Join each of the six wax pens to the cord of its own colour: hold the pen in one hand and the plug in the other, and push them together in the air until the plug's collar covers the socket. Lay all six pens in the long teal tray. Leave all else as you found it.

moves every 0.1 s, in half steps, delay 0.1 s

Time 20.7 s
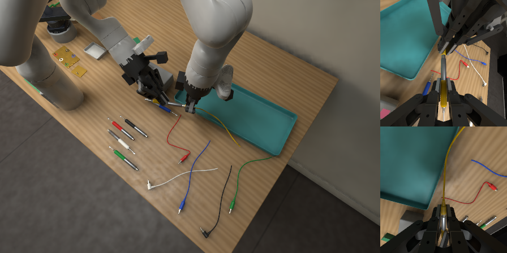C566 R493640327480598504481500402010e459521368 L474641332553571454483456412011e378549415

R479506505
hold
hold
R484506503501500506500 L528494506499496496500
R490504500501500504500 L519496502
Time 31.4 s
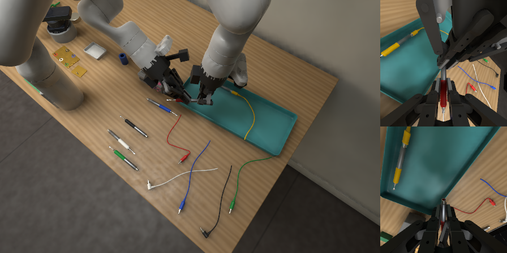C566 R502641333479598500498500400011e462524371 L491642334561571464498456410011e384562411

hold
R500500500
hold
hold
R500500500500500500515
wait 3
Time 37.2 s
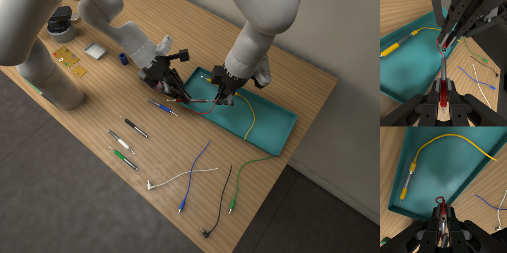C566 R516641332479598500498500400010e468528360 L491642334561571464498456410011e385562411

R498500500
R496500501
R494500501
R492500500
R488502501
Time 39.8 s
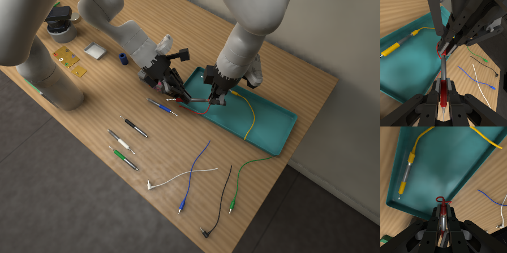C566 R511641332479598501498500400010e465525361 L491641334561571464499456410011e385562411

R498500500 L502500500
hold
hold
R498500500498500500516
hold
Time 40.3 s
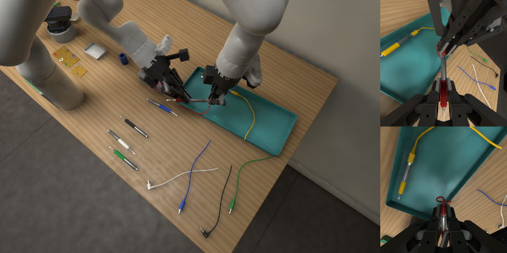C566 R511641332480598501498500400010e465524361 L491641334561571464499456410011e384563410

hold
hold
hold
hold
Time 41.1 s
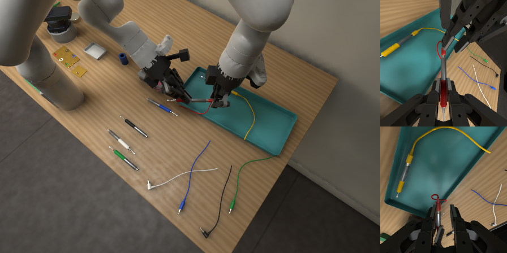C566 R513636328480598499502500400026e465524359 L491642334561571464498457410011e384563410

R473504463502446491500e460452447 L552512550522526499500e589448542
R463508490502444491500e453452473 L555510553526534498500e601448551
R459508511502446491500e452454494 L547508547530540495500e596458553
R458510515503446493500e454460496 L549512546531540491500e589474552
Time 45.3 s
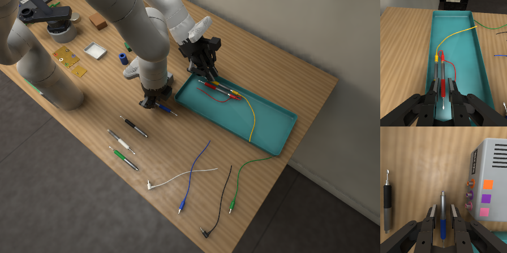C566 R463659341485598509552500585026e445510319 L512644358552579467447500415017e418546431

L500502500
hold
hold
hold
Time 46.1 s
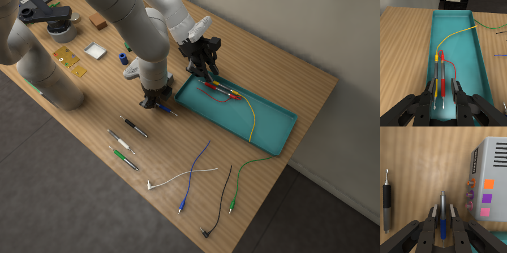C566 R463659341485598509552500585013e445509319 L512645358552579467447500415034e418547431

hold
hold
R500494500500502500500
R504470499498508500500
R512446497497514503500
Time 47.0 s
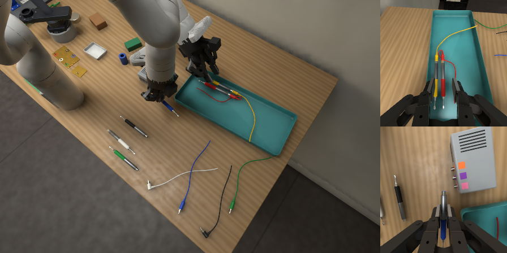C566 R470649339483598508574507567011e439505323 L512645358552579467447500415034e418547431

R543498490493554514500e536524506
R541500489493554514500e539528500
R539500489495554515500
R539500491497554515500
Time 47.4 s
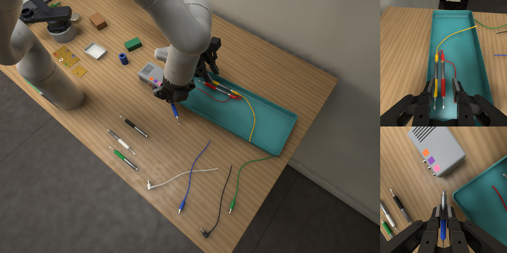C566 R479648337477597511594519529011e447509325 L512645358552579467447500415034e418547431

R539502489499556515500
R537502490499554515500
R535500490502554516500
R535500490503554516500 L498500498498498500500
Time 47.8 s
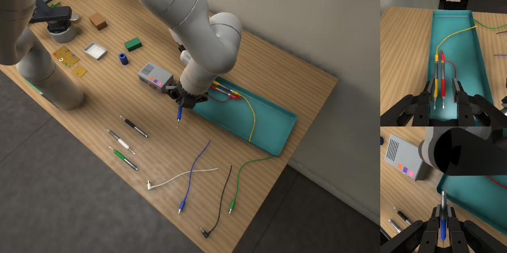C566 R488648335472594521595530488011e454516324 L512645358552579467447500415034e418546431

R534502488505554515500 L489496486493492504500
R536502488507556513500 L480492474486482509500
R534502488509556512500 L474488465480474511500
R536502488511554512500e507526457 L474490467474468512500
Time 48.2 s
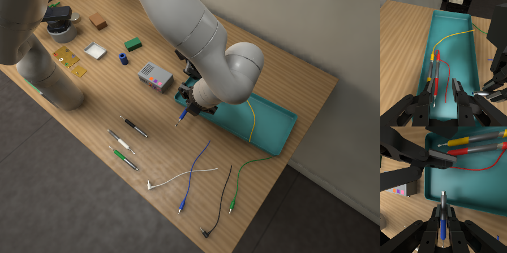C566 R496648332474590536577541452011e460522320 L509643354552578466455490411034e416547430

R537500490510554510500e503524456 L474492465470466511500
R538498487512554510500 L476490466469464509500
R538500487512552508500 L477492468471466506500
R537500490511548506500 L479494472472470504500
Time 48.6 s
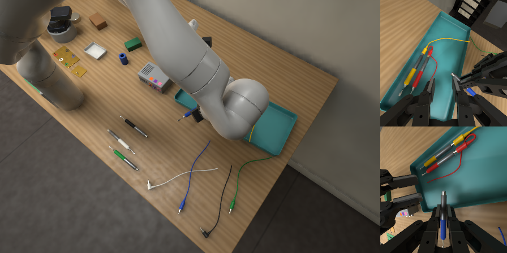C566 R504648330485584552548552429011e461528311 L503641346555574462481467408034e408547425

R534494495511542504500 L482494473474472502500
R528490498511538502500 L482494473476472501500
R524486507509536502500 L481498471480474500500
R519480512508532500500 L488500472481478498500
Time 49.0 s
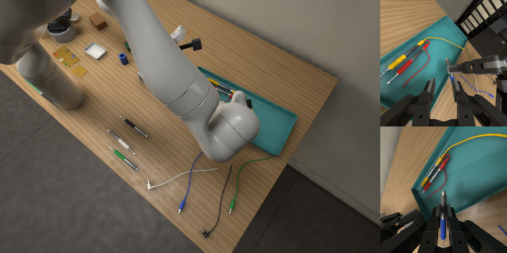C566 R511646329501579561521559422011e459529306 L499640340562568461502449414034e397551418

R500476520504518499500 L498506474483482496500
R482476522 L508512482487484497500
R485486518500500500500 L508512492494492499500
R495496505 L503502495498498498500
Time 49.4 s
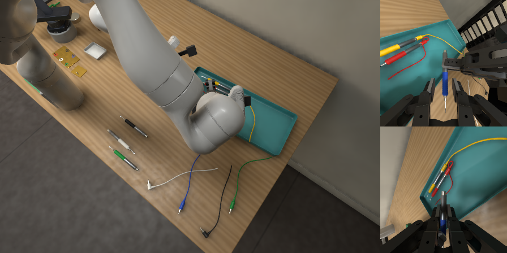C566 R511641334508578562512561422011e455523307 L499642335568563462513439422034e389561412

hold
L498504500500500500500
L500502502500500500466
hold
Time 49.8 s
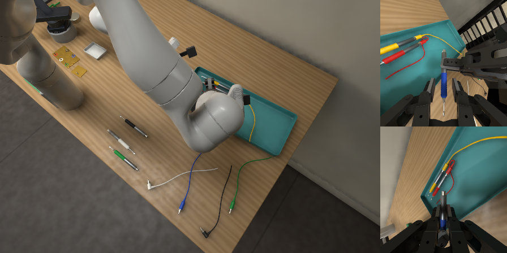C566 R510641334508578563512562422011e455523307 L499642335568562462513438422034e388563411

hold
hold
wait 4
R500500500500500500515
hold
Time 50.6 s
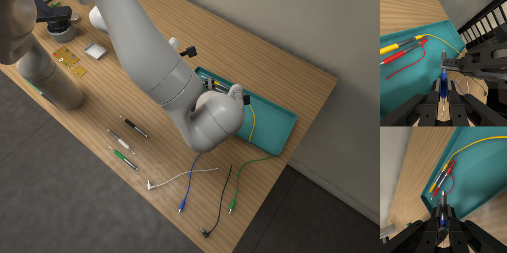C566 R510641334508578563512562422011e455523307 L499642335568562462512438422011e388562412

hold
hold
R506488490498498500500
R517466476498496500500
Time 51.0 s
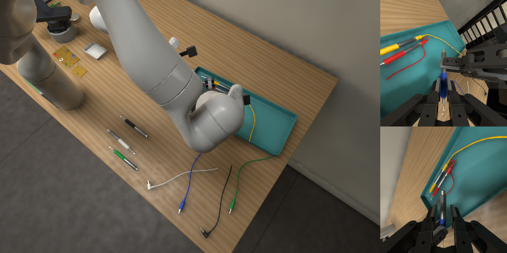C566 R510641334508578563512562422026e455523307 L500642335568562462513439422011e388562412

R521462446492484502500
R509486410482468504500
R491510393475456506500
R476520399470450505500
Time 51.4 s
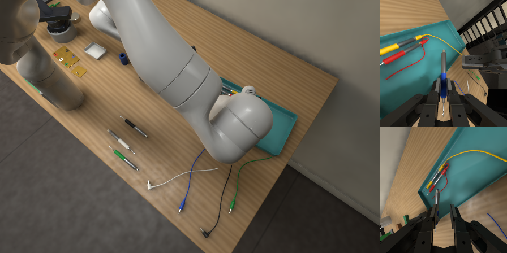C566 R513636322499582557522556420026e457526307 L500642335568562462513439422011e388562412

R468520409467448501500
R464522412467450499500
R466520413467450497500e498486521
R464518414464448496500e489474525
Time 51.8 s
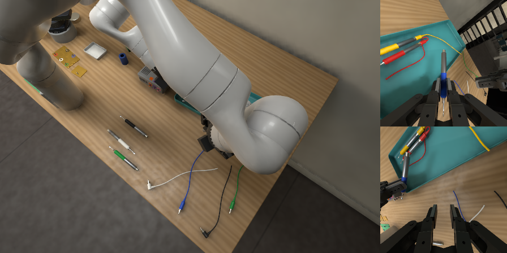C566 R507640300481593533552538423026e461530309 L500642335568562462513438422011e388562412

R464518412465450491500
R465520418469454488500
R463518418471458488500
R463518416473462488500
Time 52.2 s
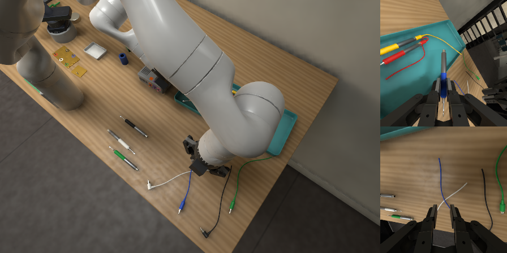C566 R499644281480598502579517441026e458523313 L500642335568562462513439422011e388562412

R463516414477468489500e462470488
R468514431484478491500
R479510453490486492500
R489506478495492495500
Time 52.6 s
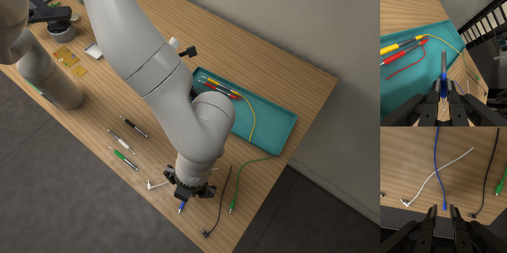C566 R491648264490598483591503459026e451518311 L500642335568562462513439422011e388562412

hold
R500500502
hold
R499504496
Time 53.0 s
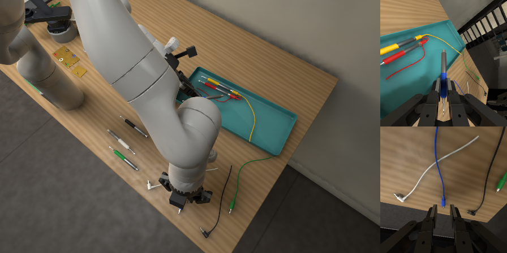C566 R490649261493598481593500463026e449517310 L500642335568562462513438422011e388562412

R495524485500504500500
R490544474500508500500
R491548479500506500500
R498538492500502500500
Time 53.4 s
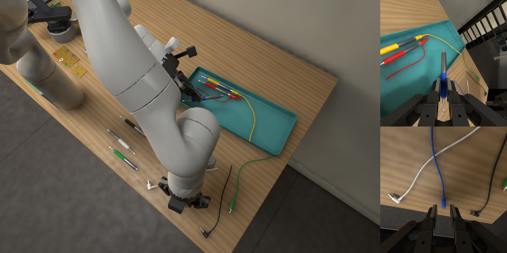C566 R489654258492598481592500460026e451520307 L500642335568562462513439422011e388562412

R500524498
hold
hold
hold
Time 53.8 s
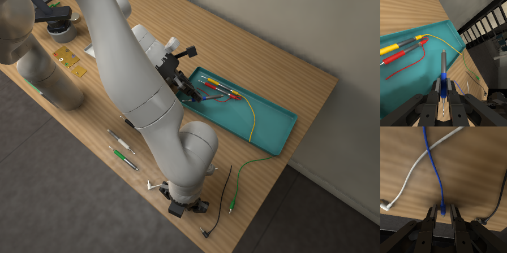C566 R489659257491598481591500459026e454523305 L500642335568562462513438422011e388562412

R500500502500500500474
hold
hold
hold
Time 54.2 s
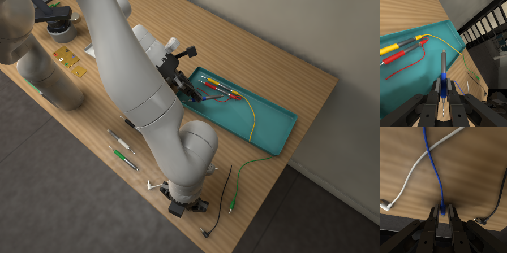C566 R489659257491598481591500459010e454523306 L500642335568562462513439422011e388562412

R500494500
R503466505500504500500
R510438516500508500500
R529438547500516500500
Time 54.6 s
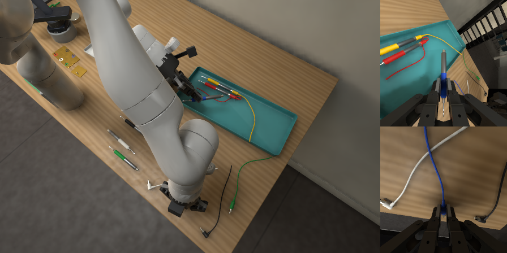C566 R489657258491598481591500458010e453522307 L500642335568562462513439422011e388562412

R544462580500526502500e516490556
R557480600498530502500
R557488600498534500500
R555492599500538500500
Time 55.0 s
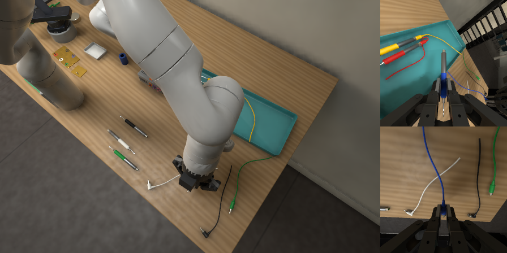C566 R498646273488598482582499443010e455518319 L500642335568562462513439422011e388562411

R555492599502540502500
R554492597502540502500
R554494595500540500500
R557494598500540500500
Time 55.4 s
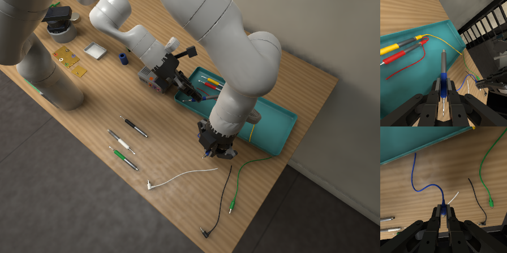C566 R510644295484598487561500420010e463523332 L500642335568562462513439422011e388562411

R557492600502540502500e531534540
R555492600502536502500e531536536
R555492599502534500500e529536539
R551494599500530500500e525534540
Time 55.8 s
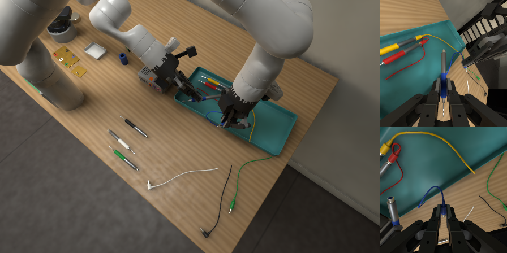C566 R522642317480598493534500406010e470530343 L500642335568562462513439422011e388562412

R540494589500524500500e520530536
R513496567502514500500
R483498536
R480498513 L500500500
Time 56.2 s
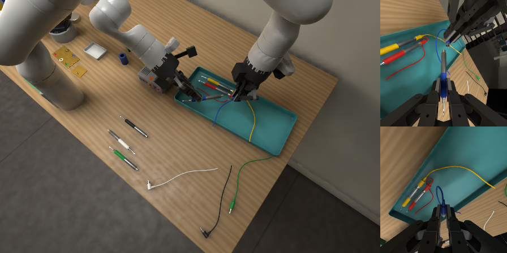C566 R529641337479598496516500401010e473534352 L500642335568562462513439422011e388562412

hold
R498498500
hold
R500502498500502500500
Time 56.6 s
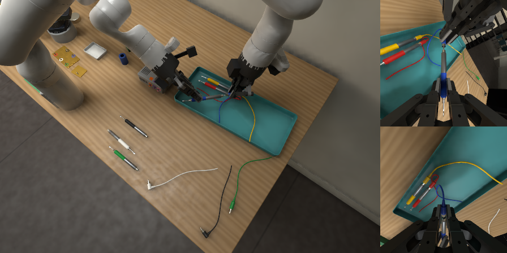C566 R527641338480598497516500401010e472532352 L500642335568562462513439422011e388562412

hold
hold
R502500500
hold
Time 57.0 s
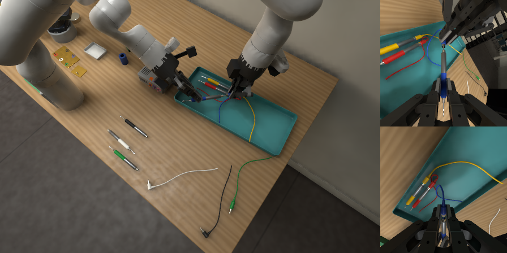C566 R527641338480598497515500401010e472532352 L499642335568562462513439422011e388562412

R496500499
R489500498
R489498498
R487500499
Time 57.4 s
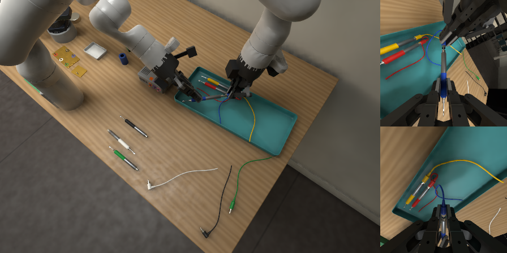C566 R526641338480598497515500401010e471531352 L500642335568562462513439422011e388563411

R485500497
R487498497
R494498499
hold
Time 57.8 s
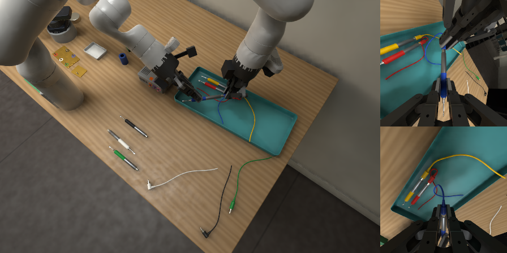C566 R523641337480598497515500401010e469529353 L499642335568562462512438422011e388562412

hold
R493502497500500502500 L510500508
R487504497499500504500 L517498513500498498500
R483504496499500506500 L526496517
R480506494 L534494523502496498500
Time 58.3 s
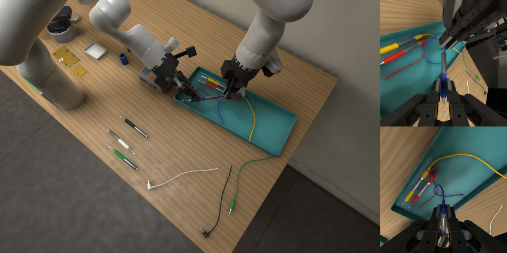C566 R523641337480598497515500401010e469529353 L499642335568562461512438422011e388562412

R478508493499502506500 L537496527
L541496526502494498500
hold
L538494524
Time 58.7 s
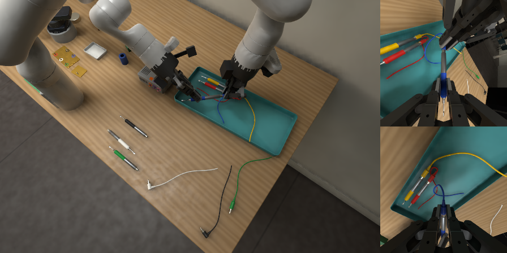C566 R523641337480598497515500401010e469529353 L499642335568562461512438422011e389561412

R485506495 L529498518
R491504496499500504500 L519500510502496498500
R495504497 L511502504500498498500
R498502498500500500500 L504502501500500498500
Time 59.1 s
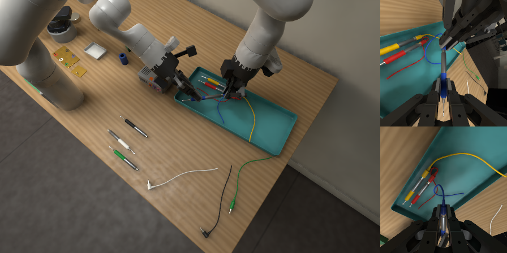C566 R523641337479598497515500401010e469529353 L499641335568563462513439422011e388561412

R498502498 L502502500
hold
hold
R500500500
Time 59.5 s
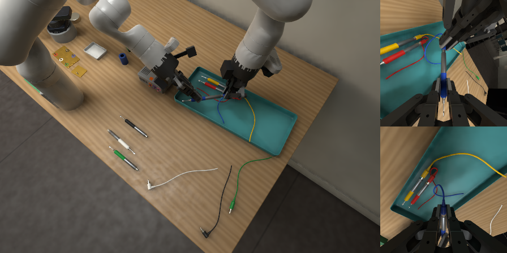C566 R523641337480598497515500401010e469529353 L499642335568562462512438422011e388562412

R500500500500500500516
hold
hold
hold
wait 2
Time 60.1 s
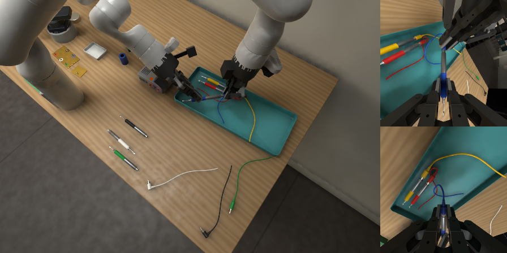C566 R523641337480598497515500401023e469529353 L500642335569562462512438422011e388562412

hold
hold
hold
hold
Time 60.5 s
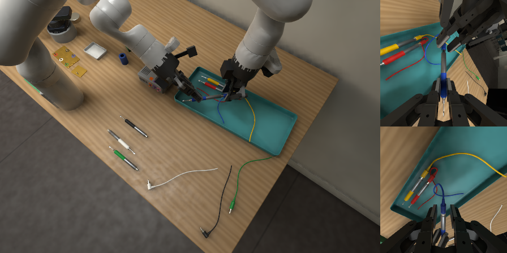C566 R523641337480598497515500401026e469529353 L500642335568562462512438422011e388562412

L500500500
hold
R502496498 L503500503502502502500
R511480485500498500500 L511504514511510502500
R515464468500492500500 L520508526519522502500
R492472446502478498500e483476461 L521510532527530502500e584448545
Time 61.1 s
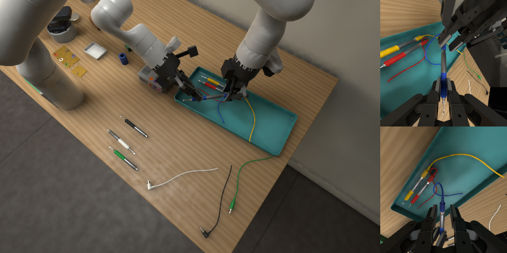C566 R525638335480598496517500401026e469529351 L501643337566565462508443418011e394558415

R466494438503464495500e464454457 L521508530531536501500e592454553
R444506449503456493500e449440472 L520504524533538499500e580468548
R431508476502454491500e437434485 L523504528530534497500
R424508488502452491500 L518510527530534495500
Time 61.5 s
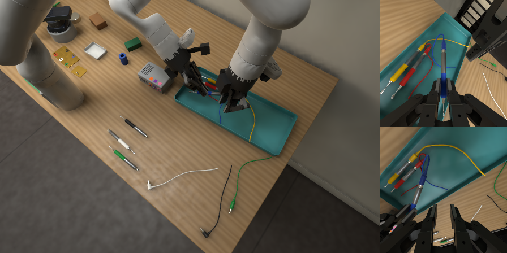C566 R518636324484599494540501408026e463521344 L505644343558572462488462408011e408552422

R420508491505448493500 L518514527533536491500
R421508495507448492500 L518520527532536489500
R425508494507448492500 L517530523528534488500
R427508494505448495500e439464454 L515538521522528489500
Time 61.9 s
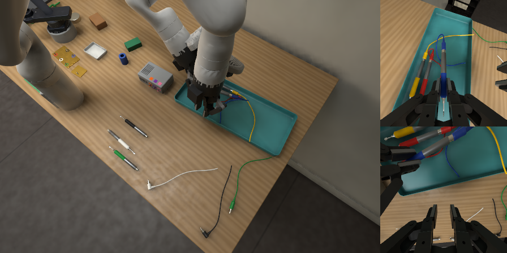C566 R501639322493600493572500430026e448508340 L509647349553578465461486409011e417552427

R427508494507448496500e438470432 L509542514515518493500
R427508494509446496500e438478422 L503536505505508497500
R427508494509444496500e437484418 L500526502502502500500
R429508495510446498500e442492423 L503514503
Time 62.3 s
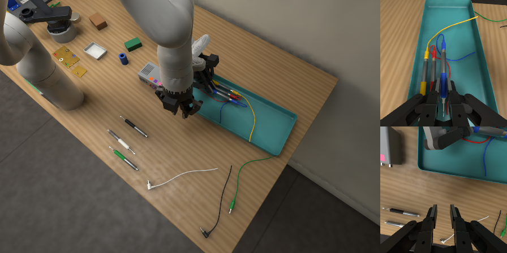C566 R482641320499600498596500471026e431500322 L511656352552579467447500415011e421557428

R436508496508452498500e452496441 L502502500
R443508494508458500500e460496460 L500500500500500500500
R447508493508460500500e468498466
R450508495508462500500e468500468
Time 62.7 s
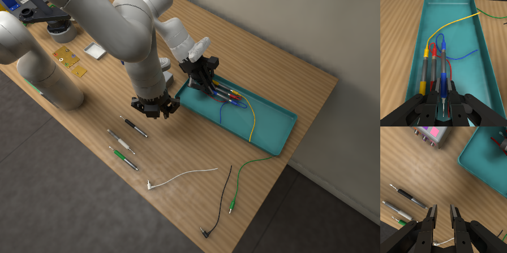C566 R470643320500600503600500504026e423499314 L512657352552579467447500415011e421557428

R448508495507464503500e471502470
R445508494507464503500
R441508491507462503500
R438508489507460503500
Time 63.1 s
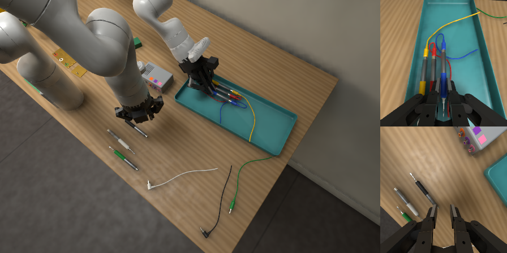C566 R458644318497600508594500533026e416499307 L512657352552579467447500415011e421557428

R438508487507460503500
R433510484505462505500
R427510483505462505500e467506470
R426510481505464505500
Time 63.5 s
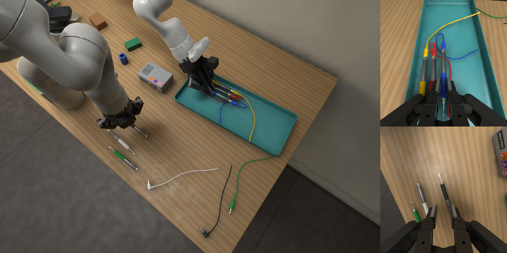C566 R444646315492599511580500560026e409500301 L512657352552579467447500415011e421557428

R439508485503474503500
R457506489503484503500
R480502494500492502500
R495500497
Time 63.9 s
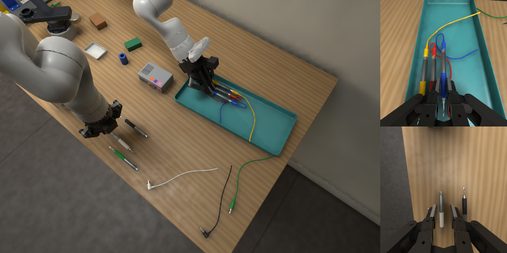C566 R430648312487599512565499576026e403501297 L512657352552579467447500415011e421557428

hold
R500500500
L500500500500500500510
L500500500500500500506
hold
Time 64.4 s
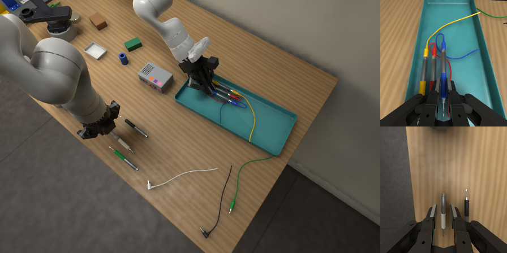C566 R430648312487598511564500576026e402500297 L512657352552579467447500415011e421557428

hold
hold
hold
hold
hold
